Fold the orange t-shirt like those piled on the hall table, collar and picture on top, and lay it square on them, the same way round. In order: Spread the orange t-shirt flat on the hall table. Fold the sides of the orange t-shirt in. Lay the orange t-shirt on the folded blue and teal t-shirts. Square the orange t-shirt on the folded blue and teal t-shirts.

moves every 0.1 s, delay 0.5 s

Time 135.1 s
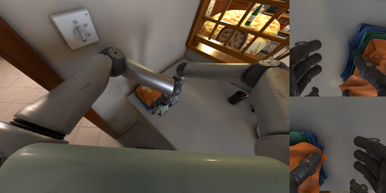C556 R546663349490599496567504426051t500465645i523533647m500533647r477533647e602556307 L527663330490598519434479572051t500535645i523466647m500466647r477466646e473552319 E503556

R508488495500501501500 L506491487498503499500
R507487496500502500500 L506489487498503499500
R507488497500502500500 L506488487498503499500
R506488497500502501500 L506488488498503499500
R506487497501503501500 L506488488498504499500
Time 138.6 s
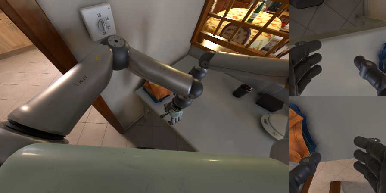C557 R561642344485599500555509417052t500464645i523533647m500533647r477533647e619545293 L540645308496600509455491589051t500535645i523466647m500466647r477466646e477542316 E503556

L497499501500501500500t500501500i500499500m500498500r500498500
L494498502501503501500t500505500i500495500m500495500r500495500
L493497504501504502500t500508500i500492500m500492500r500492500
L493497505501504502500t500508500i500492500m500492500r500492500
L491498508501505503500
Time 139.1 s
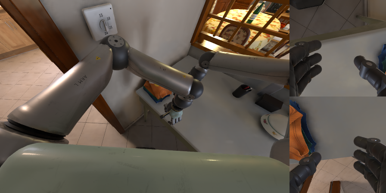C556 R561642344485599501555509417052t500464645i523533647m500533647r477533647e620545294 L540644309497600509455490589051t500535645i523466647m500466647r477466646e478542317 E503556

L490498510501507504500e501487498
L488497512501508504500e504483496
L487496512502509504500e502485497
L485497514502510505500
L484498515501511506500
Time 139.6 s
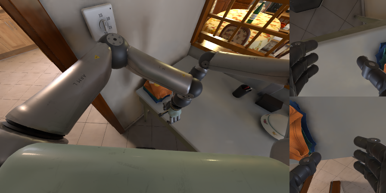C556 R561642344485599501555509417052t500464645i523533647m500533647r477533647e620545295 L538644311494599511461488591066t500542645i523459647m500459647r477459646e477540318 E503556

L485497517501511506500
L486498517502511505500
L487498516502510505500
L486498516502510506500
L486498516502511506500e499499500
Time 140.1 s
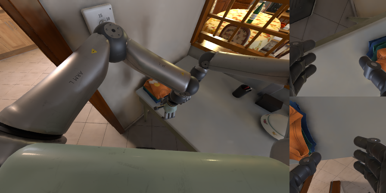C556 R561642344485599501555509417052t500464645i523533647m500533647r477533647e620546295 L531643319488598515478483596069t500544645i523457647m500457647r477457646e477533317 E503556

L487499516502511505500e498501501
L487500517501510505500
L487499518500509506500
L488499518500509506500
L489500517500508506500
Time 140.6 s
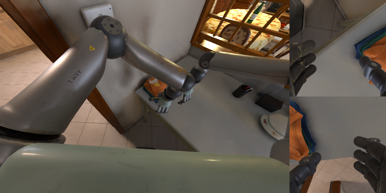C556 R561642344485599501555509417052t500464645i523533647m500533647r477533647e620546294 L523642329481596521500479598069t500544645i523457647m500457647r477457646e477530316 E503556

L489501518500508506500
L489501518500509506500
L490501518500509506500
L490501519500509506500
L490501519500509505500e502507501
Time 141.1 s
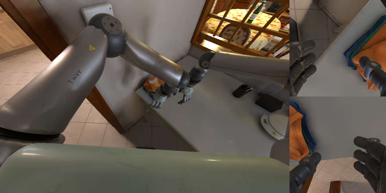C556 R561642344485599501555509417052t500464645i523533647m500533647r477533647e620545294 L518642338476594525519480596069t500544645i523457647m500457647r477457646e476529316 E503556

L490502520501509505500e499512503
L490502519501508506500e499515503
L491502519500508506500e501514502
L492502520500509506500e502512501
L492503520500509506500e502514501
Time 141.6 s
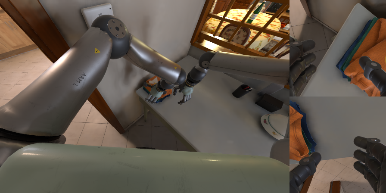C556 R561642344485599501555509417052t500464645i523533647m500533647r477533647e620545294 L512643350469590529539484591069t500544645i523457647m500457647r477457646e478531315 E503556

L492503520500509506500e503513500
L492504520500509505500e504513500
L494503519501508505500e501516501
L494503518501507505500e501518501
L494503516500507504500e500517501
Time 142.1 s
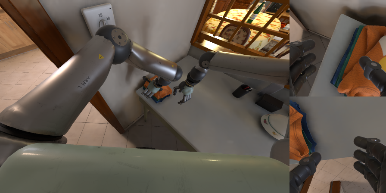C556 R561642344485599501555509417052t500464645i523533647m500533647r477533647e620545294 L507645362465587535555489583069t500544645i523457647m500457647r477457646e478537317 E503556

L496503513500506504500e500517501
Re499501501 L496502511500505503500e501515500
L496501510500504503500e503512499
L497501507501503502500e503510499
L498501504501502501500e501508499
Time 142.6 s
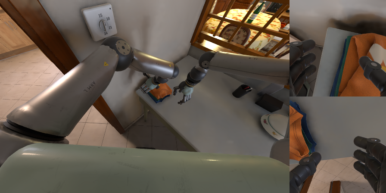C556 R561642344485599501555509417052t500464645i523533647m500533647r477533647e620546294 L504647374462583540568496573069t500544645i523457647m500457647r477457646e478545317 E503556

L498499502500501500500e501505500
L498500499500501500500
hold
hold
hold
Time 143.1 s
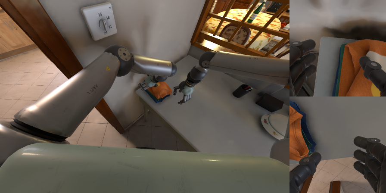C556 R561641344485599501555509417052t500464645i523533647m500533647r477533647e620545294 L503648379461581543574500567069t500544645i523457647m500457647r477457646e478549317 E503556

hold
hold
hold
L498499498
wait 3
L498499498499500500500t500504500i500497500m500497500r500497500
L496500498499500499500t500502500i500498500m500499500r500499500
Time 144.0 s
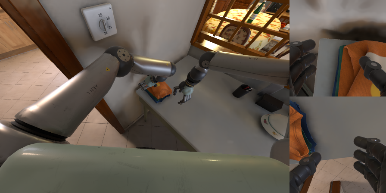C556 R561642344485599501555509417052t500464645i523533647m500533647r477533647e620546294 L503648380461581544575500567069t500544645i523457647m500457647r477457646e478550317 E503556

L495501498498500498500t500505500i500496500m500496500r500496500
L494501497498500498500t500502500i500499500m500499500r500499500
L493502496497500497500t500504500i500496500m500496500r500496500
L493503496497500497500t500501500i500498500m500499500r500498500
L494504497497499497500t500504500i500495500m500495500r500495500
L494505497496499496500t500501500i500499500m500499500r500499500
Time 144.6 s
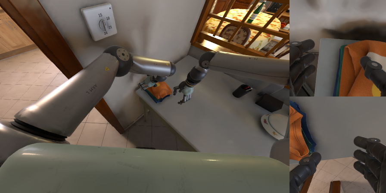C556 R561642344485599501555509417052t500464645i523533647m500533647r477533647e620546294 L502649380462582543575500567073t500546645i523456647m500456647r477456646e476549318 E503556

L495506498496500496500t500505500i500496500m500496500r500496500
L495506498497500497500t500502500i500499500m500499500r500499500
L497507498497500497500t500505500i500496500m500496500r500496500
L498507498497500497500t500501500i500499500m500499500r500499500
L498508499498500498500t500504500i500496500m500496500r500496500
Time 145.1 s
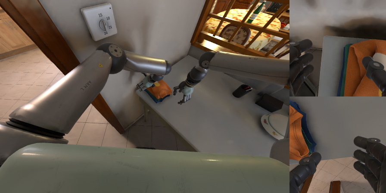C556 R561642344485599501555509417052t500464645i523533647m500533647r477533647e620546294 L500651378466586538574500567081t500550645i523451647m500452647r477451647e470548321 E503556

L498509499498500499500t500507500i500494500m500493500r500494500
L499511499499500499500t500510500i500490500m500490500r500490500
L499511499499500499500t500509500i500491500m500491500r500491500e501513498
L499511499e500517498
L499510500500500499500
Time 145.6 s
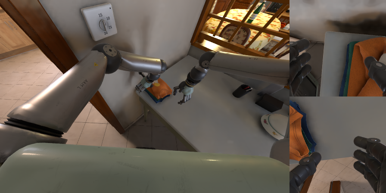C556 R561642344485599501555509417052t500464645i523533647m500533647r477533647e620546294 L498655378471590532574500567087t500553645i523448647m500449647r477448647e467550322 E503556

L499508499
L499504500
Lt500501500
L499500498t500501500
L499500499
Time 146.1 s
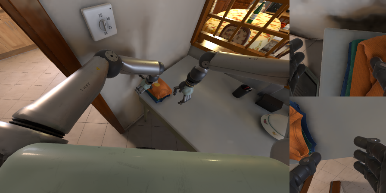C556 R561642344485599501555509417052t500464645i523533647m500533647r477533647e620546294 L498662378472591530574501567108t500563645i523438647m500438647r477438647e466557321 E503556

L499500499499500500500t500501500
hold
hold
L499499498
L498498498
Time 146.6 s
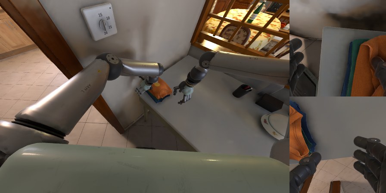C556 R561641344485599501555509417052t500464645i523533647m500533647r477533647e620546294 L498663378472591531574500567109t500564645i523437647m500437647r477437647e467558321 E503556

L498498497
L497498497500501500500
L497498496
L496498495
L496499495
L495499495m500500499
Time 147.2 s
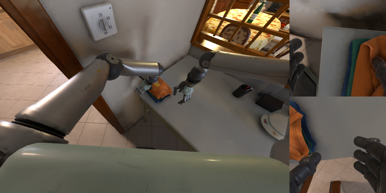C556 R561641344485599501555509417052t500464645i523533647m500533647r477533647e620546294 L498663378473591530574500567110t500565645i523437647m500437647r477437647e466557321 E503556

L495499494
L495499494
L496499495
L496499495
L496500495
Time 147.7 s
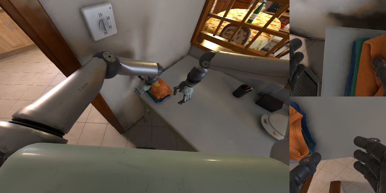C556 R561641344485599501555509417052t500464645i523533647m500533647r477533647e620546294 L497663376473591530575500567110t500565645i523437647m500437647r477437647e464556322 E503556

L496500495
L496499494
L496499494
L496500495
L497500496
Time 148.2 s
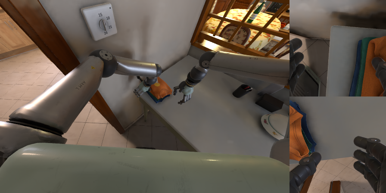C556 R561641344485599501555509417052t500464645i523533647m500533647r477533647e620546294 L495663374473591530575500567110t500565645i523437647m500437646r477437647e461555323 E503556

L497499496t500499500
hold
hold
hold
hold
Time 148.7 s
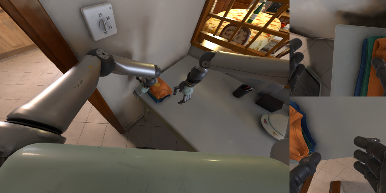C556 R561641344485599501555509417052t500464645i523533647m500533647r477533647e621546294 L494663372473591530575500567110t500565645i523437647m500437646r477437647e459555323 E503556

hold
hold
hold
hold
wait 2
L498497498501500500500
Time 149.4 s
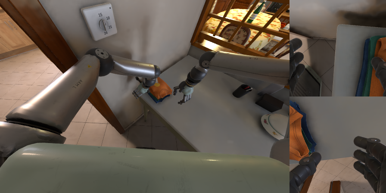C556 R561641344485599501555509417052t500464645i523533647m500533647r477533647e620546294 L494663371473591530575500567109t500564645i523437647m500437646r477437647e459554323 E503556

L498494497
L498490497502499501500
L498487497503499502500
L499485497503500503500
L500484497503500503500
L501485498503500503500
L502485498503500503500
L502485498503500503500
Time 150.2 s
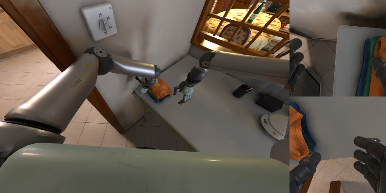C556 R561641344485599501555509417052t500464645i523533647m500533647r477533647e621546294 L493660370471590532574500567109t500564645i523437647m500437646r477437647e458552323 E503556

L502485498503500503500
Re499501502 L503485498503500503500e512490497
L504485499503500502500e515487496
Re498498502 L504486499503500502500e515490496
L504487499503500502500
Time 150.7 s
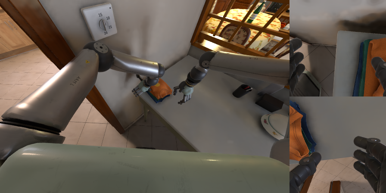C556 R561641344485599501555509417052t500464645i523533647m500533647r477533647e620546294 L494652370466587537574500567109t500564645i523437647m500437646r477437647e461548323 E503556

L504488500502500502500
L502493499501500502500
hold
L499498499501500500500
L499499499
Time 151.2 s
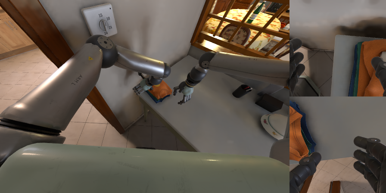C556 R561642344485599501555509417052t500464645i523533647m500533647r477533647e620545294 L496645370462583542574500567109t500564645i523437647m500437646r477437647e467542321 E503556

hold
hold
L500501499499500499500
L502504500498500498500
L504507500497500497500
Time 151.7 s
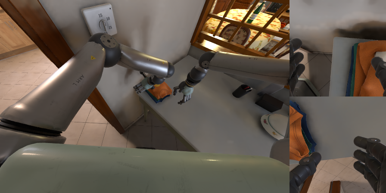C556 R561642344485599501555509417052t500464645i523533647m500533647r477533647e620546294 L497642370461581544574500567109t500564645i523437647m500437646r477437647e469542321 E503556

L506510500495500496500
L506512500494500495500
L506513500495500494500
L504512501495500494500
L503513500495500495500
L502513499495500496500
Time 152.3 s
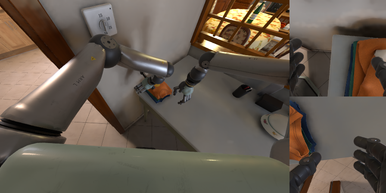C556 R561642344485599501555509417052t500464645i523533647m500533647r477533647e620546294 L499645370464584540574500567109t500564645i523437647m500437646r477437647e468544321 E503556

L502513499496500496500
L500513499497500497500
L500514498498500498500
L500513499498500498500
L500512499498500498500
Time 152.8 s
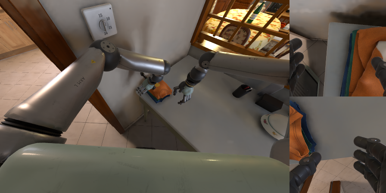C556 R561642344485599501555509417052t500464645i523533647m500533647r477533647e620546294 L503653370472591531574500567109t500564645i523437647m500437646r477437647e466549322 E503556

L499509499499500498500
L499506498
L498503498
L497501497
L497501496
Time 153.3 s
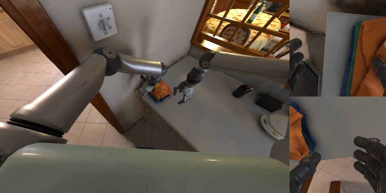C556 R561642344485599501555509417052t500464645i523533647m500533647r477533647e620546294 L504661370476593526574500567109t500564645i523437647m500437646r477437647e466554321 E503556

L496501495
L495500494
L495500494
L495500494
L495499494
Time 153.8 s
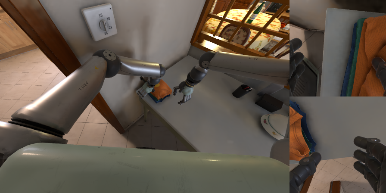C556 R561642344485599501555509417052t500464645i523533647m500533647r477533647e620546294 L503663370477594526574499567110t500565645i523437647m500437646r477437647e465555322 E503556

L495499494
L496499495
L496499495
L496499494
L496499494
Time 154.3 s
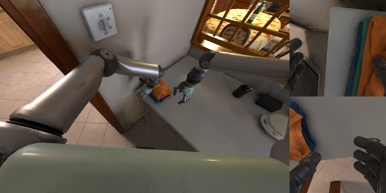C556 R561642344485599501555509417052t500464645i523533647m500533647r477533647e620546294 L502664368477594526574499567111t500566645i523437647m500437646r477437647e462554322 E503556

L496500494
L496500495
L497499496
L498499497
L498499497
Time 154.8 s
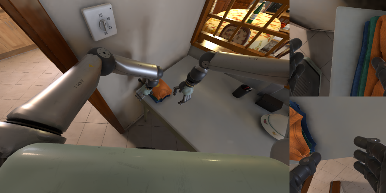C556 R561642344485599501555509417052t500464645i523533647m500533647r477533647e620546294 L500664365477594526574500567110t500565645i523437647m500437646r477437647e460553323 E503556

hold
hold
hold
L499496499t500502500i500498500m500498500r500498500
L499492498501500500500
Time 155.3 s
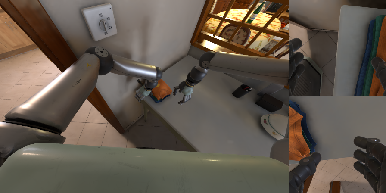C556 R561642344485599501555509417052t500464645i523533647m500533647r477533647e620546294 L499664363477594526574500567110t500565645i523437647m500437646r477437647e459553323 E503556

L499488498503501501500t500504500i500496500m500496500r500496500
L499485499504501501500t500501500i500499500m500499500r500499500
L500483499504500501500t500504500i500496500m500496500r500496500
L500482499505500501500t500501500i500499500m500499500r500499500
L501482499505501500500t500504500i500496500m500496500r500496500
L502483501504501499500t500501500i500500499m500499500r500499500
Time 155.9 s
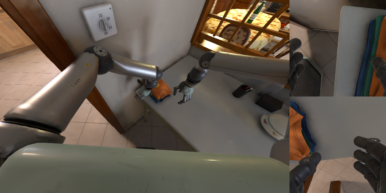C556 R561642344485599501555509417052t500464645i523533647m500533647r477533647e620546294 L499662363477594527574499567113t500566645i523435647m500436646r477435647e458551323 E503556

L503484503504500499500t500504500i500497500m500496500r500497500
L505484504504500500500t500501500i500499500m500499500r500499500
L507484506504501500500t500504500i500496500m500496500r500497500
L509485507504501499500i500497500r500497500
L510486508504501499500
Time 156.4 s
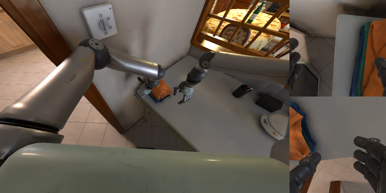C556 R561642344485599501555509417052t500464645i523533647m500533647r477533647e620546294 L499652363476591535575494566122t500571645i523431647m500431646r477431647e457545324 E503556

L512486510504501499500
L513487511504500499500
L515487513504500499500
L517488514504501499500
L517489515504501499500
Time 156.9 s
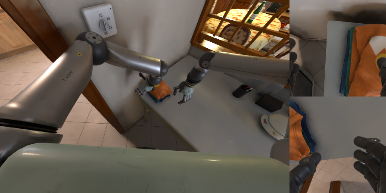C556 R561642344485599501555509417052t500464645i523533647m500533647r477533647e620546294 L503644367478588542576488564126t500575645i523426646m500426646r477426646e459541323 E503556

L518491516505501500500
L518492517505500500500
L517494515504500499500
L514495512503501499500
L510497509
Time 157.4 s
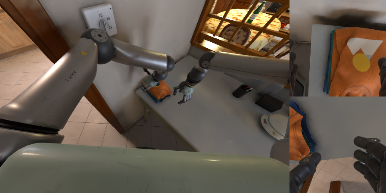C556 R561642344485599501555509417052t500464645i523533647m500533647r477533647e620546294 L512638375480585548576483562126t500576645i523426647m500426646r477426646e467539321 E503556

L507497506502500499500
L503498503
hold
hold
hold
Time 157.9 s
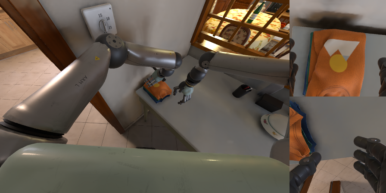C556 R561642344485599501555509417052t500464645i523533647m500533647r477533647e620546294 L522635384481582554577478560126t500576645i523426647m500426646r477426647e476542318 E503556

Lt500494503i500503502m500503502r500503502
Lt500470510i500519507m500518507r500519507
Lt500437509i500541510m500541510r500541510
Lt500410495i500552508m500550508r500552508
Lt500410478i500547502m500544503r500547502
Li500529499m500528500r500529499
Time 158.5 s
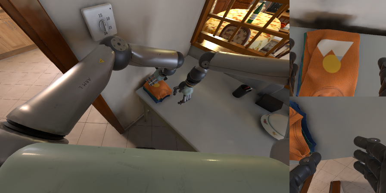C556 R561642344485599501555509417052t500464645i523533647m500533647r477533647e620546294 L524634385481581555577477560126t500575645i523426647m500426646r477426647e477542317 E503556

Lm500513499
Lt500480487i500507499r500507499
Lt500486489m500516499
Lt500486489
L499499500501500499500t500487489m500517499
